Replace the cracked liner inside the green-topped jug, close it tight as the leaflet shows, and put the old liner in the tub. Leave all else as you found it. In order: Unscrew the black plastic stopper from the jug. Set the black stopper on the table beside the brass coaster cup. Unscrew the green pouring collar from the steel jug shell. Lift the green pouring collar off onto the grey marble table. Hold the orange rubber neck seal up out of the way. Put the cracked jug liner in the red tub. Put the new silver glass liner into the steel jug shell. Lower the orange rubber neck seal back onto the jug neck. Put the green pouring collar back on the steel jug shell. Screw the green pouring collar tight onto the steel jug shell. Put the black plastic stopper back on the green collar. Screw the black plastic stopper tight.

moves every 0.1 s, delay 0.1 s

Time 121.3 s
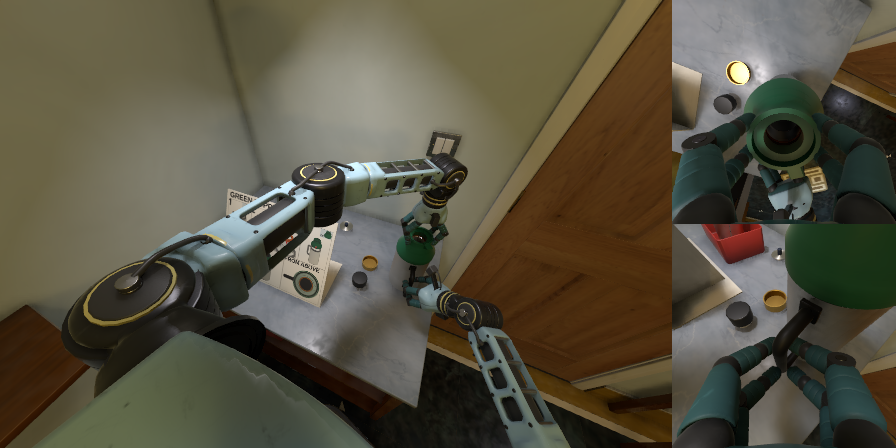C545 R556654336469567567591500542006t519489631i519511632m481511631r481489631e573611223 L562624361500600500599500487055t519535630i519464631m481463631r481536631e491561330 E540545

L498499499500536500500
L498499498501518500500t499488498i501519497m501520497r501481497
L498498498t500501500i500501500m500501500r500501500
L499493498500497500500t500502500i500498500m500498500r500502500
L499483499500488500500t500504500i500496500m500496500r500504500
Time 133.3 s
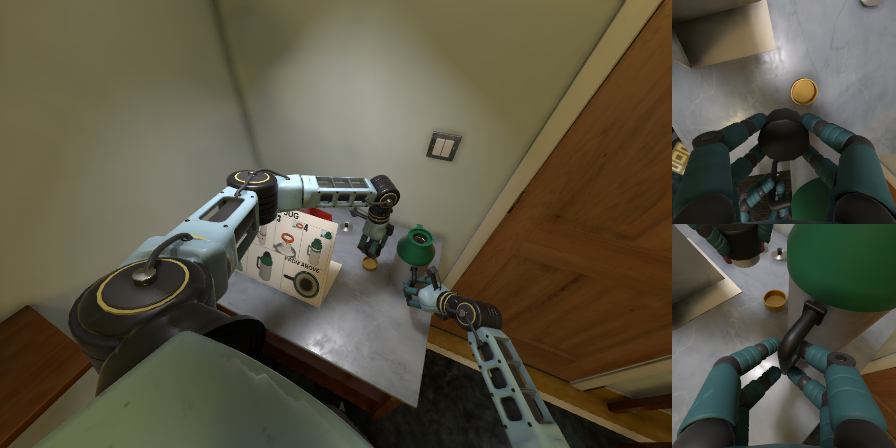C545 R557655336469567567591500542005t518489631i519511632m481511631r481489631e573611223 L530639364501600501556499583033t519524630i519475630m481475631r481525630e458569338 E540545

L510473506500476500500
L510474505500476500500
L510475505500477500500
L511476504500477500500
L511477504500476501500t499480493i501533485m501535484e517488500
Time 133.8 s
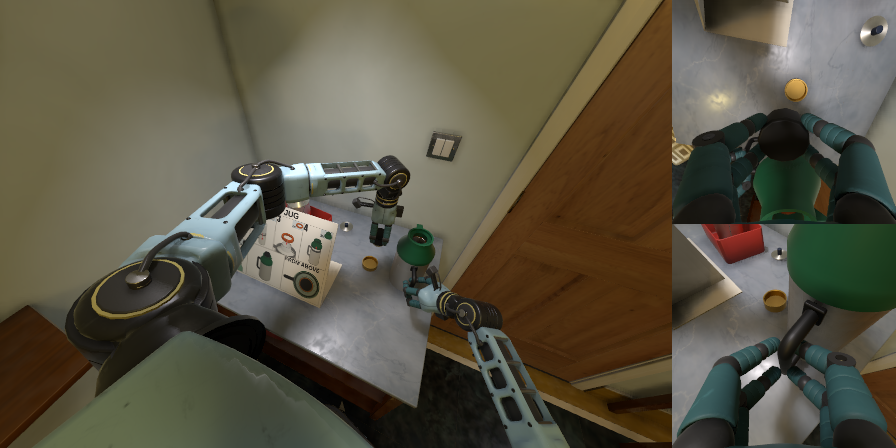C545 R557655336469567567591500542005t518489631i519511632m481511631r481489631e573611223 L534628367501600500523500597033t519524630i519475630m481475631r481525630e462565338 E540545

L511477503500476500500
L512478502500476500500
L512479501500477500500
L513480500500477500500
L514481499500477500500
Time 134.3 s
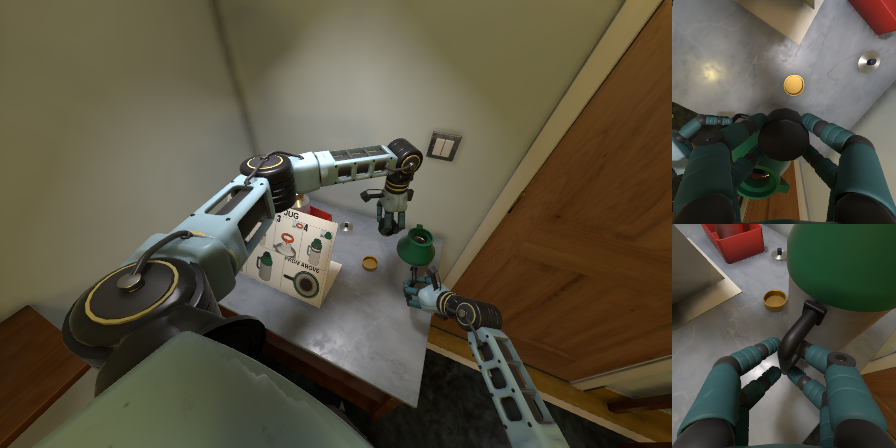C545 R557655336469567567591500542005t518489631i519511632m481511631r481489631e573611223 L539619369500600500487500599033t519524630i519475630m481475631r481525630e468561338 E540545

L515483498501476500500
L517485497501476500500
L518488495500476500500
L520491492500476500500
L522494489500476500500
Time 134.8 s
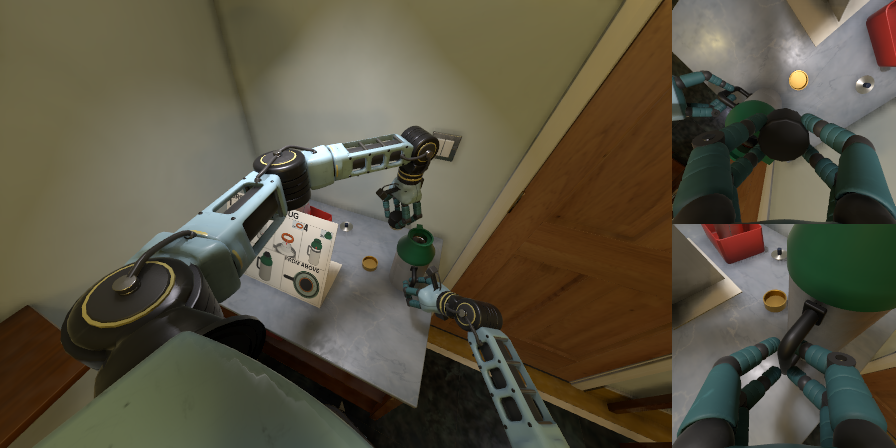C545 R557655336469567567591500542005t518489631i519511632m481511631r481489631e573611223 L546612369500600500453500588033t519524630i519475630m481475631r481525630e476558337 E540545

L524497486501477500500
L525499485501477499500
L525501485501477499500
L523501485500478499500
L520501486500480500500
